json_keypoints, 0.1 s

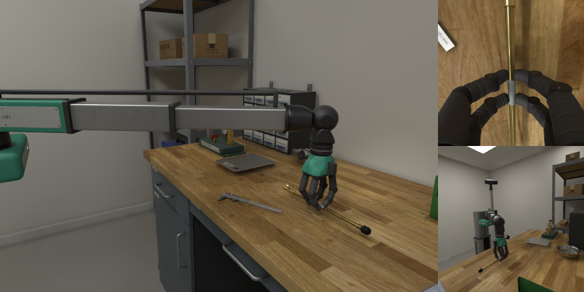R 887 -625 936, 0 0 -100, 100 -5 0, 4, tips 18 -9 146, 18 11 146, -18 11 146, -18 -10 146. Camera 261 -1155 1317, 48 84 -26, 87 -50 -1
{"arm": {"points": [886.5, -625.2, 1056.4, 874.5, -624.7, 936.4, 898.5, -625.9, 936.4], "thumb": [18.4, -9.2, 146.2], "index": [18.4, 10.9, 146.2], "middle": [-18.4, 11.3, 145.6], "ring": [-18.4, -9.6, 146.0]}}

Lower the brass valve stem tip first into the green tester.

{"arm": {"points": [886.5, -625.1, 1085.4, 876.5, -624.8, 965.4, 896.5, -625.8, 965.4], "thumb": [18.4, 2.1, 140.7], "index": [18.4, -6.2, 138.2], "middle": [-18.4, -4.3, 138.4], "ring": [-18.4, 6.9, 138.2]}}
